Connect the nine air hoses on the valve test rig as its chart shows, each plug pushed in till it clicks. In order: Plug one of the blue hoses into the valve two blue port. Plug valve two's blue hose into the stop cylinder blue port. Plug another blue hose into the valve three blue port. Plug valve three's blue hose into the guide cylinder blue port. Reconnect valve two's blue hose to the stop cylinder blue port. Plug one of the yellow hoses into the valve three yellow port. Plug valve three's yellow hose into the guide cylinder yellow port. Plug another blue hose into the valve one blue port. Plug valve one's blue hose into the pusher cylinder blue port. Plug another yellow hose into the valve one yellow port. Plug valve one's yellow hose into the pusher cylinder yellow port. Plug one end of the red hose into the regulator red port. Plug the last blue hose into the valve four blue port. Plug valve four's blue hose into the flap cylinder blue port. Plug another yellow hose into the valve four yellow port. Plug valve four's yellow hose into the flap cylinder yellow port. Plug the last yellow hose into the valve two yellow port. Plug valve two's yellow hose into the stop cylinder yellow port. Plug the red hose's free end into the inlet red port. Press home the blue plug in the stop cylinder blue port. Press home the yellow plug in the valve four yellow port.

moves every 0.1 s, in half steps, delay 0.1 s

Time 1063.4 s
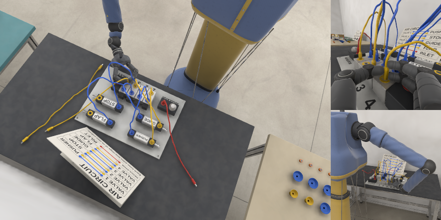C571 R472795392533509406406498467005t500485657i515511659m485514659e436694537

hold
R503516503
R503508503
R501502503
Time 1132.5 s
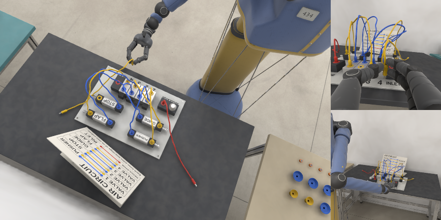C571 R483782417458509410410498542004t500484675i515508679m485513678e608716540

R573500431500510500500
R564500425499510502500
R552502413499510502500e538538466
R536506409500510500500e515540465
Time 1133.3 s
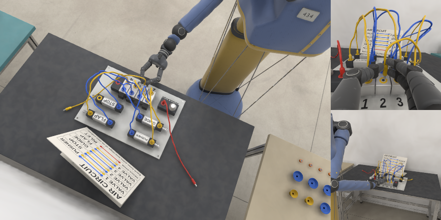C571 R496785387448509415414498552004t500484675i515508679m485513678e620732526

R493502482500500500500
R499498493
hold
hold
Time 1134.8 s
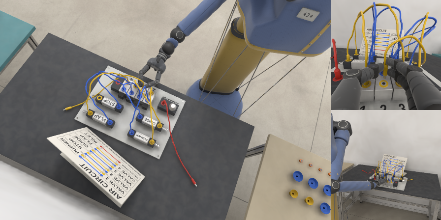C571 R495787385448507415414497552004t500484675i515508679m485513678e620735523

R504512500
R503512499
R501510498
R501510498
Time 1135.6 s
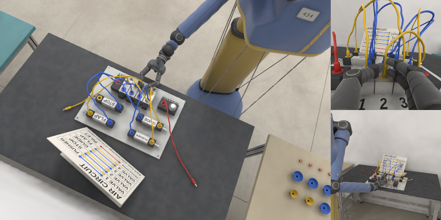C571 R496792386448506415414497552003t500485675i515509679m485512677e620736522

R500520494
R502520496
R502520496
hold
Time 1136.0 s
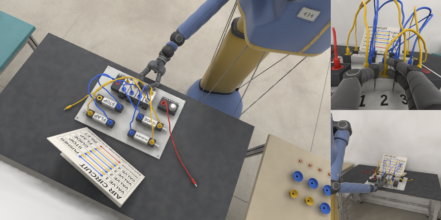C571 R496794386448506415414496552003t500485675i515510679m485512677e619737521

hold
R500512496
R500506496
R500500496
R500496496
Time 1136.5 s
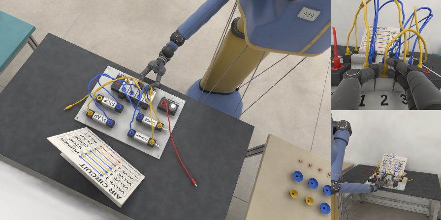C571 R496794386448506415414496552003t500485675i515510679m485512677e619737521

R500492496
hold
hold
R502498494
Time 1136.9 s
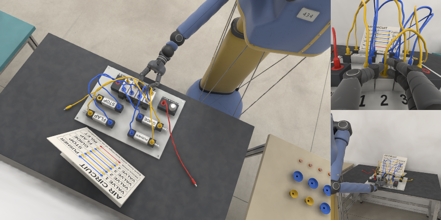C571 R496794386448507415414496552003t500485675i515510679m485512677e619736521

R500502494
hold
R500500496i500475487
Rt500517492i500483491m500486494
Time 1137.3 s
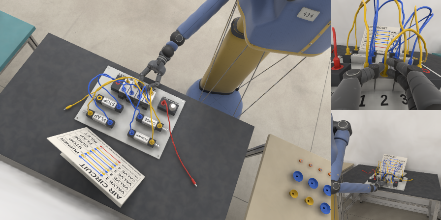C571 R496794386448506415414496552003t500485675i515510679m485512677e619737521

Rt500504498i500499496m500499498
Rt500494501i500509498m500507500
Rt500492502i500509498m500508501
Rt500492503i500508499m500508502
R503498499i500505500m500507501
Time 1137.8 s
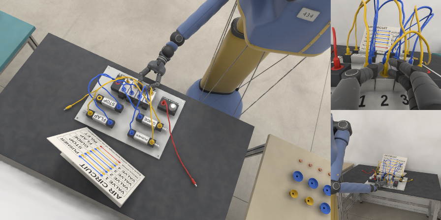C571 R496794386448506415414496552016t500479676i515518678m485518677e619737521

R508494508t500499500i500501500
R513490516t500501499m500504500
R520484530m500501500e505470528
R526480541m500498500e504456541
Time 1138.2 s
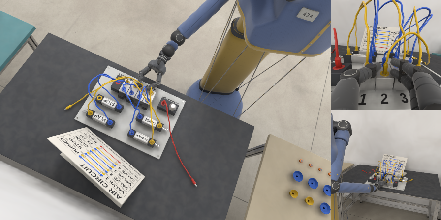C571 R497793388448506415415496552022t500478676i515521678m485524678e621734524

R528476553m500497500e503444549
R524470556e499438554
R516466555e499444548
R511472546e506458533
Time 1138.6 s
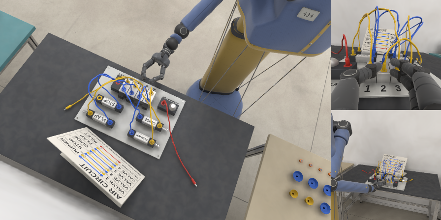C571 R502788400448507415415496552020t500478676i515521678m485521678e622721535

R507482525e506478516
Re501494503
hold
hold
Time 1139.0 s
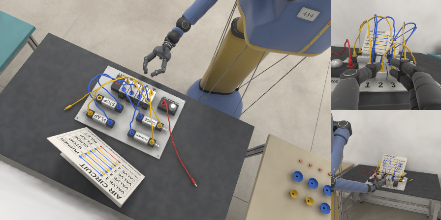C571 R503785404448506415414496552020t500478676i515521678m485521678e623718537

R501498498
Re481492509
Re469484517
hold
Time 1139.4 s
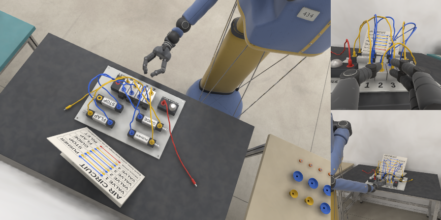C571 R503785404448506415414496552020t500478676i515521678m485521678e620716538

hold
hold
hold
B500498497
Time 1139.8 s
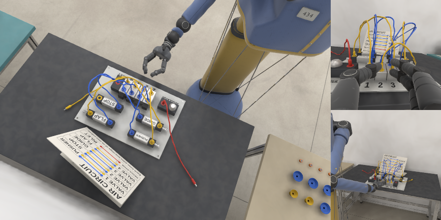C571 R503785404448506415414496552020t500478676i515521678m485521678e620716539

B499493486
B497485471
B496478456
B495471444
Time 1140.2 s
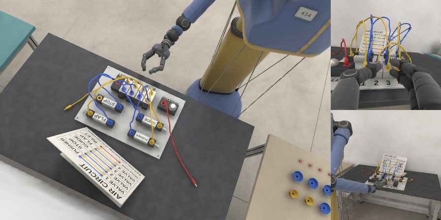C571 R498785414443506418418496557020t500478676i515521678m485521678e622716543

B494466434
B492463428
B492463425
B492463427
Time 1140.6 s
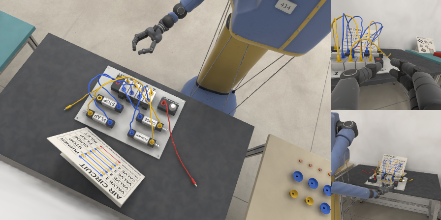C571 R482785451429506430430496571020t500478676i515521678m485521678e630716554

B493465431
B494469440
B496476453
B497482466
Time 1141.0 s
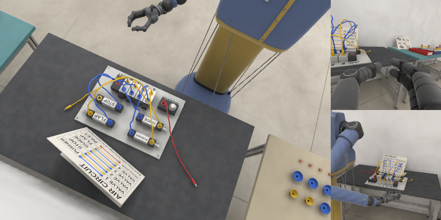C571 R475785489417506445444496583020t500478676i515521678m485521678e639716562

B498491482
hold
hold
hold
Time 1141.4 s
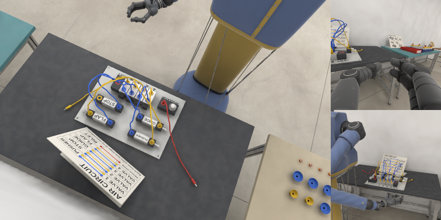C571 R475785499414506449448496585020t500478676i515521678m485521678e641716563

hold
hold
Rt500495502i500504502m500504502
Rt500478507i500522506m500522506
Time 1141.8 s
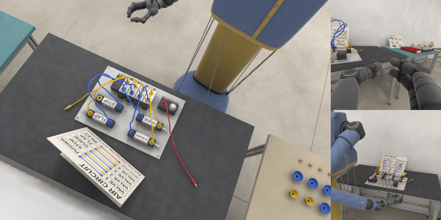C571 R475785499414506449448496586020t500478676i515521678m485521678e641716563

Rt500457506i500547505m500544505
Rt500443500i500554500m500559499
R502498496t500452494i500548494m500545495
Rm500529494
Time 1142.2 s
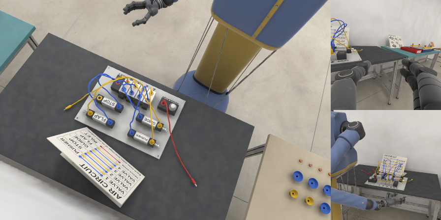C571 R475785498414506449448496586121t500427682i515570683m485572683e641716563

Rt500488496m500512496
hold
Ri500499500m500501499
R486492492t500509500i500491500m500492500
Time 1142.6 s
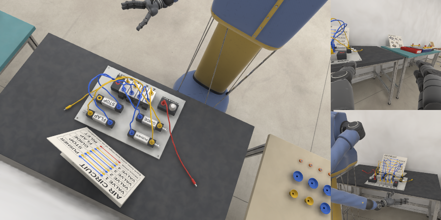C571 R475785498414506449448496586152t500408677i515590678m485590678e641716563

R461484484t500512500i500488500m500488500
R438480467500492500500t500511500i500489500m500489500
R424482455498478499500t500508499i500489499m500490499
R420486447498468499500t500507499i500489499m500489499
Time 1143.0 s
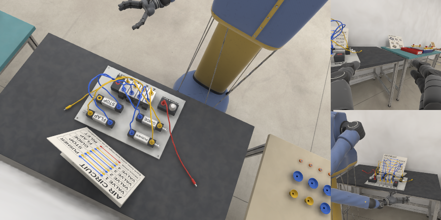C571 R466782494417506445445496583134t500420677i515576678m485577679e629720567

R424490444501462498500t500506500i500489500m500489500
R433492442504460502500t500506500i500487500m500488500
R439492439505460504500t500507500i500487500m500487500e341488557
R444496442506462507500t500508500i500488500m500488500e342484546
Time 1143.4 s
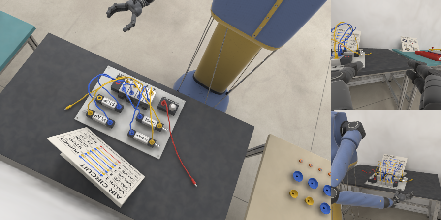C571 R451781482434505425425496566111t500429677i515561678m485563678e598720580

R445498444507462509500t500509500i500488500m500488500
R447498445508462512500t500509500i500488495m500488497
R450500444509462515500t500509500i500488491m500488493
R455500446508464516500t500510500i500487484m500487487
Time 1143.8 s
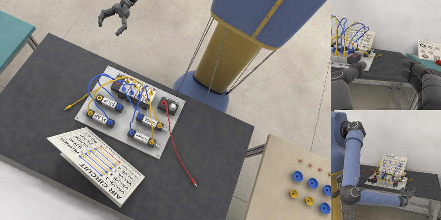C571 R440781470456505410411487543084t500439677i515545675m485547676e567716585

R455500446507464518500t500510500i500488487m500488485
R457502447507466518500t500510498i500496493m500490490
R457502447509468519500t500511490i500497497m500497495
R459500448509468521500t500512485i500498499m500498498
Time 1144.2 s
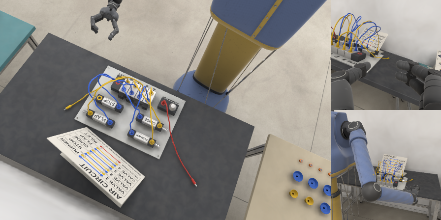C571 R431781459479505402406473519058t500452676i515533661m485532661e536711583

R462500447508468523500t500511485
R463502448510468524500t500510494i500498499m500497499
R463502448511470526500t500506503i500493498m500493498
R465502450511472526500t500498503i500499500m500500501e365444450
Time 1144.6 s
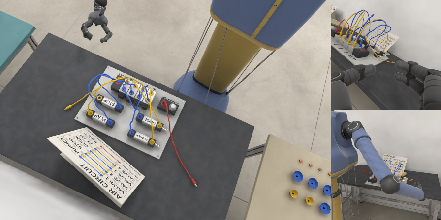C571 R423782449501509400410456495042t500466661i515531660m485530659e508703576

R467502449509472525500t500499497e369446440
R469500450511470526500t500501495i500503501m500503501e378446435
R469500450511472526500t500499497i500501500m500500499e386448430
R471500455511474526500t500506497i500495498m500494498e399450431
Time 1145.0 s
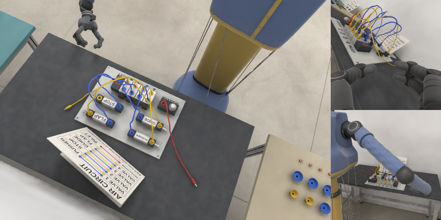C571 R416783438519517403423441475041t500467660i515530660m485530660e483691564

R476500459510478524500t500501499i500501500m500501500e411450434
R479498463510480524500m500502501
R484498467510482522500i500503501
R486500470509484519500
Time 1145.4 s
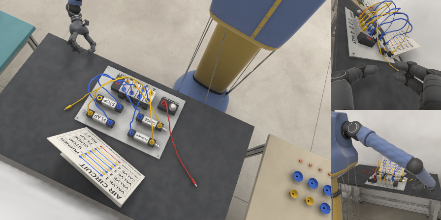C571 R410784430530527409439431460039t500468658i515530660m485530660e467681552

R486498472507484518500e459492448
R491496481505490513500
R499496493504496506500
hold
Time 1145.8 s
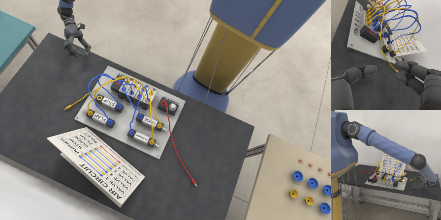C571 R407785425535534413451428452040t500468659i515530660m485530660e462679546

R504494502
hold
hold
R504494502
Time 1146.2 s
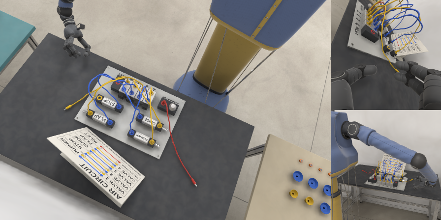C571 R407785425535535413451428451040t500468659i515530660m485530660e462679546

R507492505
hold
hold
hold
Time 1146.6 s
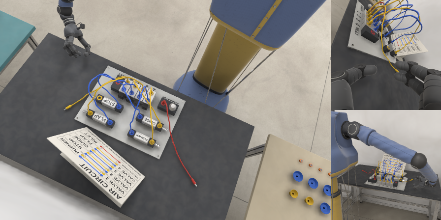C571 R408785426535535413451428451040t500468659i515530660m485530660e462678546

R499498491502494505500
R493498482506490511500
R487496473506488516500
R489498474508486516500
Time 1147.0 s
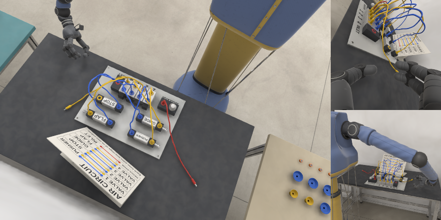C571 R406785423537539416459426447040t500468659i515530660m485530660e458676541

R489498476508486516500
R489496476508488516500
R492498477508488516500
R493498475508488516500
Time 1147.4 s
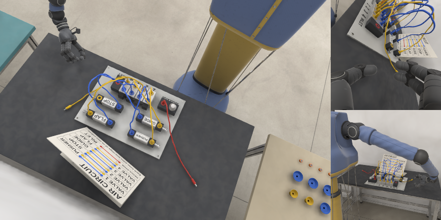C571 R403786417540548422472425440040t500468659i515530660m485530660e453674534

R489498474510486517500
R490498472510486517500
R489498469509486519500
R490500467513484521500
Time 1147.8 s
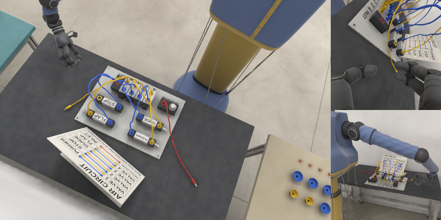C571 R400787412540557429488426434040t500468659i515530660m485530660e449673526

R487500464514484523500
R487498460516482524500
R486500455517480527500
R484502450518480529500
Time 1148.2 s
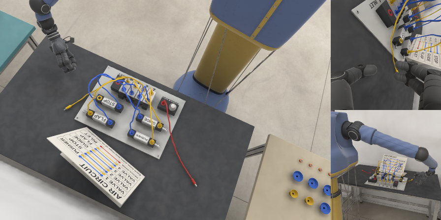C571 R396788404538571440509433426040t500468659i515530660m485531660e445674515

R484504450520480530500
R485504448522480529500
R486504446524480530500
R488506445525482528500
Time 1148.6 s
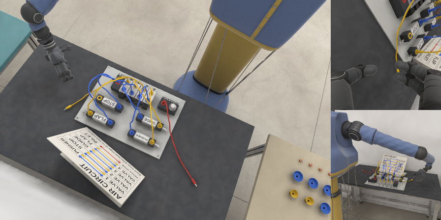C571 R392790393529585457532449420040t500468659i515530660m485531660e441675502

R489506448525482528500
R490508446525482528500
R492508442527484529500
R493510440528486527500
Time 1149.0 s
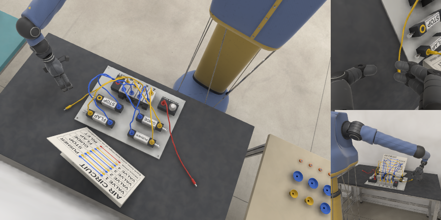C571 R388793383516596476550471418040t500468659i515530660m485531660e438676485

R495512439529486525500
R499516435529486523500
R505522426526488520500
R515526424518492514500
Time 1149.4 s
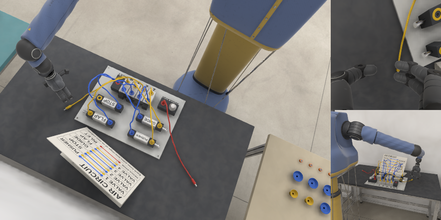C571 R387796369503600496561495421040t500468659i515530660m485531660e438678462

R525530430
R531528446
R534522465501502503500
R527512483
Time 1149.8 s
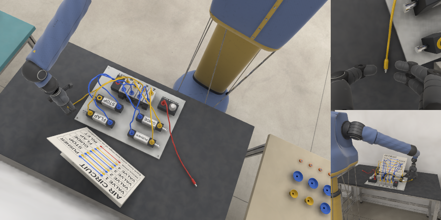C571 R391802358500600500562500421040t500468659i515530660m485531660e441682449

R516504492
hold
hold
hold
hold
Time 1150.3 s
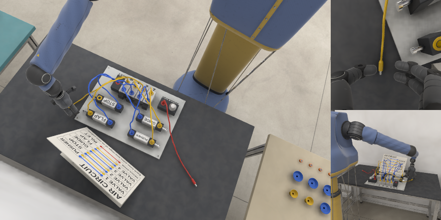C571 R393804357499600500561500421040t500468659i515530660m485531660e442683448

hold
R501496503
hold
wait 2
R501504509t500507500i500495500m500495500
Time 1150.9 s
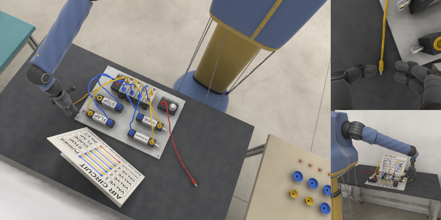C571 R393804357499600500561500421040t500468659i515530660m485531660e442683448

R497512516
R496518520i500495500m500495500
R497518518i500495500m500495500
R500518511t500501500
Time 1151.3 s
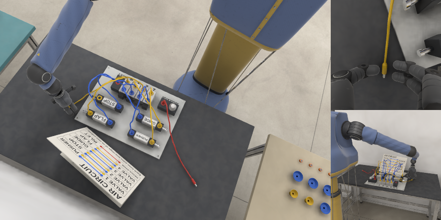C571 R392807360500600500561500421028t500474659i515525660m485525660e442684450

R502516505t500499500i500500501m500499500
R504512500t500500499i500499499m500498499
R503508499t500501500i500499500m500499500
R502504501t500502499i500498499m500498499
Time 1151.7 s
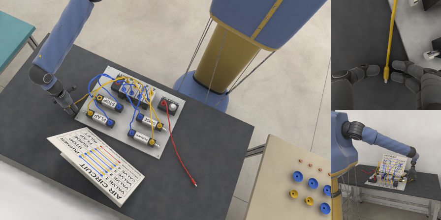C571 R391811360500600500561500421025t500475658i515523660m485522660e443686449

R504502502t500505498i500496499m500496499
R504498502t500501500i500500501m500501500
Rt500503501i500497501m500497501
Rt500503502i500496501m500496501
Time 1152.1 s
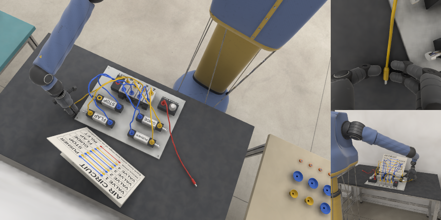C571 R391812361499600500561500421021t500478658i515521660m485521659e443686449

Rt500504501
Rt500504500i500495500m500495500
Rt500504500i500495500m500495500
Ri500495500m500495500
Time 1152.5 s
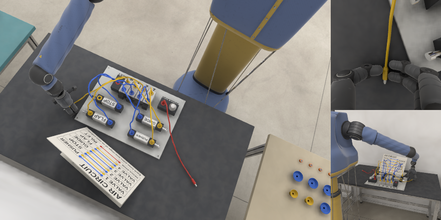C571 R391811361499600500561500421010t500482658i515515660m485515660e443686449

Rt500498500i500495500m500501500
Ri500495500m500501500
Ri500495500
Ri500495500
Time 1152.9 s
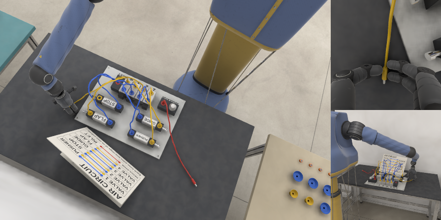C571 R391811360499600500561500421009t500481658i515510660m485515660e443686449

Ri500495500
Ri500495500
Ri500495500
Rt500504499i500498499m500498499
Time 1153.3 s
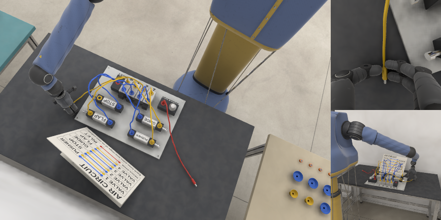C571 R392811360500600500561500421009t500480659i515506661m485515660e443686449

Rt500508497i500496497m500495498
Rt500510496i500495496m500493497
Rt500509496i500494496m500493497
hold
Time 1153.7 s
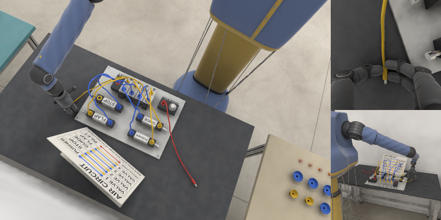C571 R391812360500600500561500421005t500483658i515506660m485514660e443686449

hold
R504494502t500512493i500490494m500489495
R504488502t500517490i500486491m500486492
R502480501t500517490m500485492
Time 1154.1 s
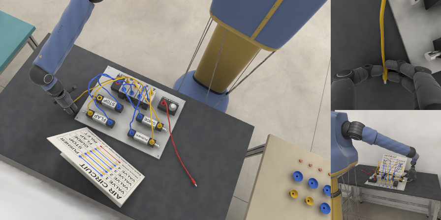C571 R392811361499600500561500421003t500484657i515506660m485514660e443686449

R501472503
R502456510i500486491
R502440516498500499500
R503432523490508492500
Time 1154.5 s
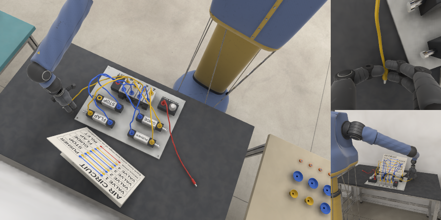C571 R391803362499600499561500421002t500485657i515506660m485514660e441683454

R506432526483518484500
R511442524478524480500e489484567
R514450519479526478500
R516458518480526476500
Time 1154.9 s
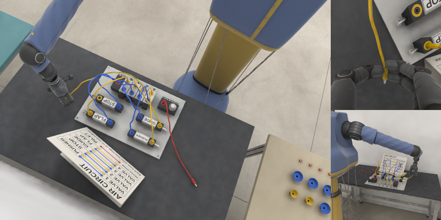C571 R393792366510598485548482414002t500485657i515506661m485514660e438678470

R517460516480526474500
R517464516480526474500
R519466517481526473500
R522470516484526471500
